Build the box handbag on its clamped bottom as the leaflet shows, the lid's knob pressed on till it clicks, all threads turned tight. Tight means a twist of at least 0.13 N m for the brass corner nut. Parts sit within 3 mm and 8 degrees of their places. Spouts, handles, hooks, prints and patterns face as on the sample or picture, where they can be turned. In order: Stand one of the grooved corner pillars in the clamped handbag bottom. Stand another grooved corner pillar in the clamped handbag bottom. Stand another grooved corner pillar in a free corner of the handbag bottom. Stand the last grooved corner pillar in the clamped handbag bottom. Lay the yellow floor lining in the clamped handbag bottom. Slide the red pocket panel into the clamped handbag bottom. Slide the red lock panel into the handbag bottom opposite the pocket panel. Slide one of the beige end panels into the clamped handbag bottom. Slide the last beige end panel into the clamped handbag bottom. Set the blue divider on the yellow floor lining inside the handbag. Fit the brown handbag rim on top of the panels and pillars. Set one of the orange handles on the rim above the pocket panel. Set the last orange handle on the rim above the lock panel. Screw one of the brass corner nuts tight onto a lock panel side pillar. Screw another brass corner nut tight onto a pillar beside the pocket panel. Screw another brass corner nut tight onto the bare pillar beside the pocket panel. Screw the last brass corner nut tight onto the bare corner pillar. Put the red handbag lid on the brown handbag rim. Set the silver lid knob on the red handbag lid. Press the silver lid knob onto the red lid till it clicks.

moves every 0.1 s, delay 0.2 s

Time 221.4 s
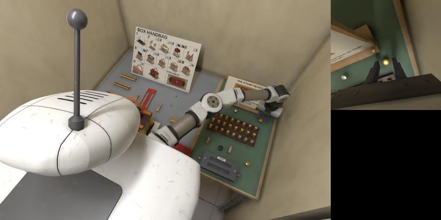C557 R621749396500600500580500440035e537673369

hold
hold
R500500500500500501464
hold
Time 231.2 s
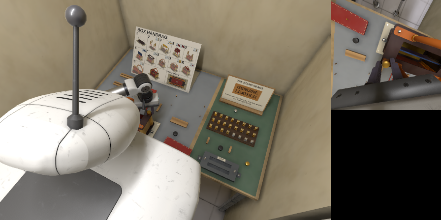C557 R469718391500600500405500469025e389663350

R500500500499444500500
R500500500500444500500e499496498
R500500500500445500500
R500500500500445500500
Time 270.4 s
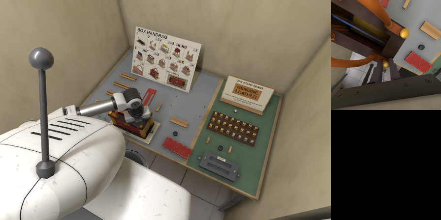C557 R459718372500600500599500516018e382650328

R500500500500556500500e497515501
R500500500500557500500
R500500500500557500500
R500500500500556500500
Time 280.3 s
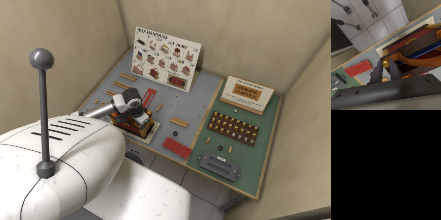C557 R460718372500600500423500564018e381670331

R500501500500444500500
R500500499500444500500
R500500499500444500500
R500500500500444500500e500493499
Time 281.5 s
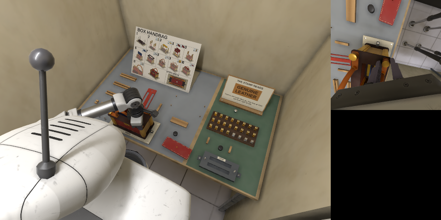C557 R459718372499600499519500402025e381659329

R500500501500444500500e500493499
R500500500500443500500
R500500500500443500500
R500500500500444500500
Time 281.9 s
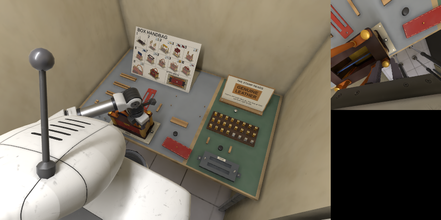C557 R459718372500600499577500437025e381656329

R500500500500444500500
R500500500500444500500
R500500500500444500500
R500500500500444500500
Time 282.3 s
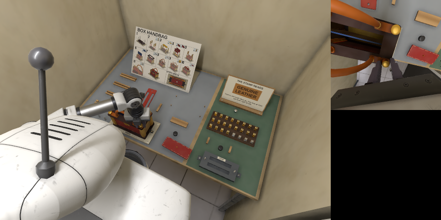C557 R459718372500600499599500511025e381651329

R500500500500444500500e502489498
R500500500500444500500
R500500500500444500500
R500499500500448500475
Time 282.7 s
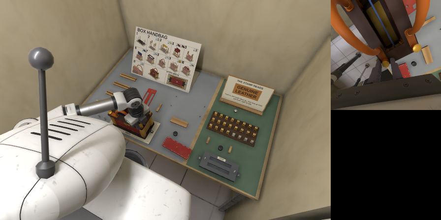C557 R459718372499600500562501579025e383645328

R500499500500470500500
R500500500500496500500
R500501500500525500500
R500500500500544500500
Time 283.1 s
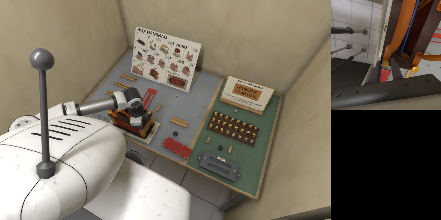C557 R459718372499600500501500600025e384640327

R500500500500554500500e495518502
R500500500500555500500
R500500500500555500500
R500500500500556500500
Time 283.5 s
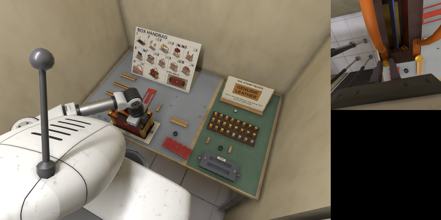C557 R459718372499600499558501582019e382646328

R500500500500556500500
R500500500500555500500
R500500500500555500500
R500500500500556500500
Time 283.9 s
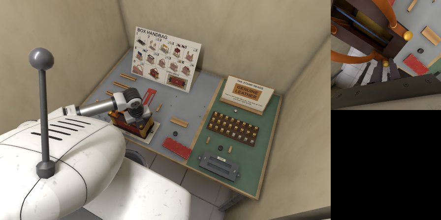C557 R459718372500600499596501527019e382650328

R500500500500556500500e498515502
R500500500500555500500
R500500500500555500500
R500500500500556500500
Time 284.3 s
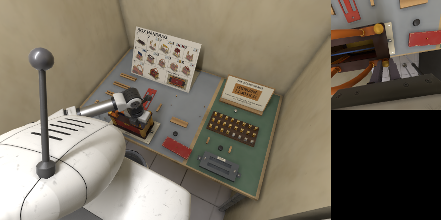C557 R459718372500600499582500443019e381656329

R500500500500556500500
R501500500500556500500
R501500500500556500500
R500500500500556500500
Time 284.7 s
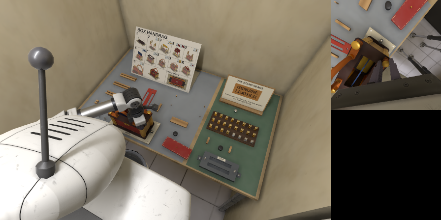C557 R459718372499600499528500404019e380659330

R500500500500557500500e499513501
R500500500500557500500
R500500500500556500500
R500500500500556500500
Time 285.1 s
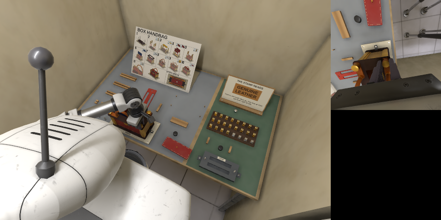C557 R459718372500600500444499417019e380664330

R500500500500556500500
R500500500500557500500
R500500500500557500500
R500500500500552500500
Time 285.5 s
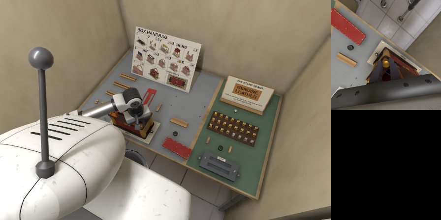C557 R459718372500600499402499481019e380667331

R500500500500534500500
R500500500500515500500
hold
hold
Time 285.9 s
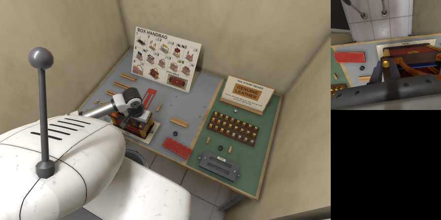C557 R459718372500600499408500539019e381669331

hold
hold
R500501500
hold
hold
R500501500500500500510
R500501500500500500509
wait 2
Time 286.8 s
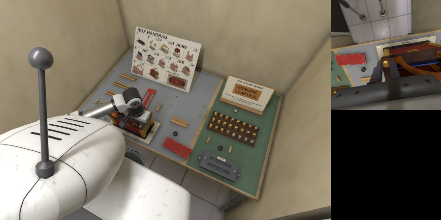C557 R459718372499600499408500540028e381669331

hold
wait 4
R500488500
R501477499500500500492
R505474498500496500500
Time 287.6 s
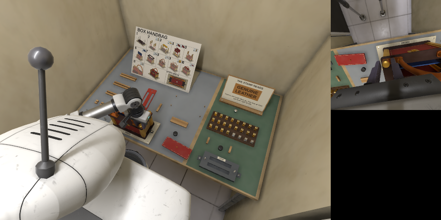C557 R459718372500600499408500540028e381669331

R510480496500491500500
R520495493500482500500
R530511490500474499500
R540525487500464500500e518500535
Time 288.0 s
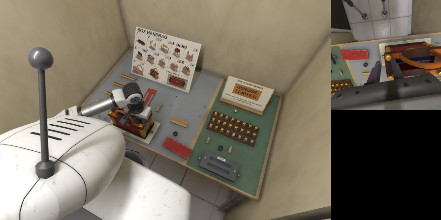C557 R462708371499600500405499532024e381663333

R547531484500457500500e525502544
R551534482500454500500e533502550
R551534482500453499500
R549532482500455499500
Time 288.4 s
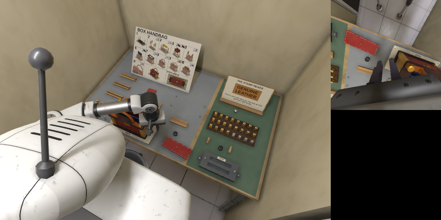C557 R479719365499600500402499480020e389662346

R544529484500459499500
R536526487500466499500
R527522490499474499500
R517520494500484499500
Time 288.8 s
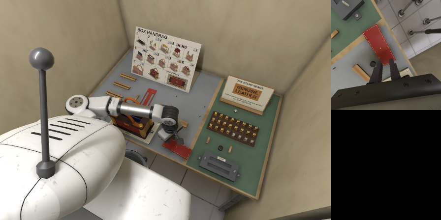C557 R499733358499600500434499425020e410666369

R508518498500493500500
R502512500500498500500
hold
hold
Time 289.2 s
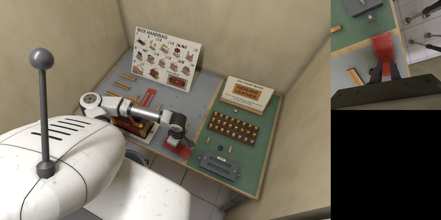C557 R504739356499600500446499416020e416670372

hold
hold
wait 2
R499510500
R498519501e499514498
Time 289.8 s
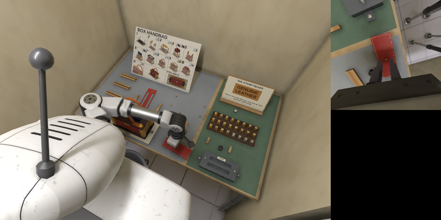C557 R504740356500600499446499416020e416670372

R499520501e500513499
R499514500e501509499
R500508500e501505500
Re501502500
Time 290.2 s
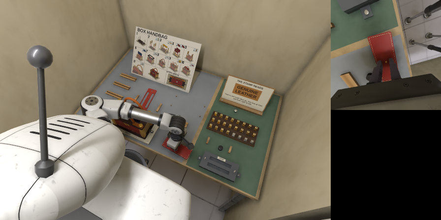C557 R503746356500600499446499416020e415674372

hold
R500500500500500500480
hold
hold
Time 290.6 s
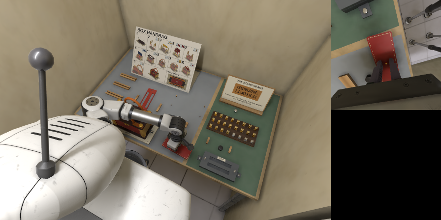C557 R503748356500600499446499416020e416675372

hold
hold
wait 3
R499489500
R498476501
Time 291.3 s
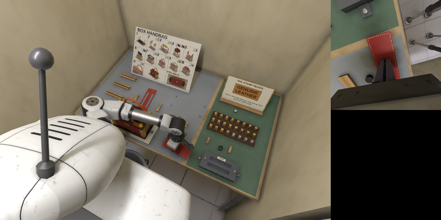C557 R503748356500600499446499416003e416675372

R495459503
R490448506500499500500
R481444511
R473446515500499500500e471477474
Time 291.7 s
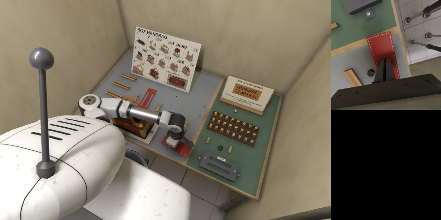C557 R502739357500600499446499416003e414670371

R465451520500498500500
R460456523
R456460525500498500500
R455462526500498500500
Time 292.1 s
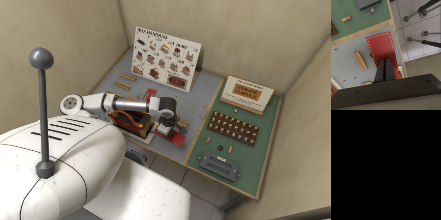C557 R492717362500600500447500415003e402660361

R455463526500497501500
R455463526e482478465
R455463526500498501500e486473466
R455464526500498500500e490466464
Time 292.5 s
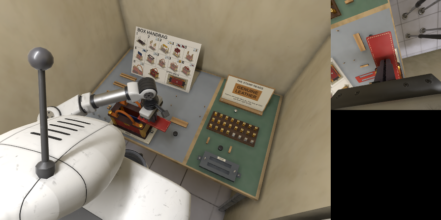C557 R472699374500600499450500413003e388653342

R456469525500498500500e493473470
R457478525500498500500
R463496521500498500500
R471516517
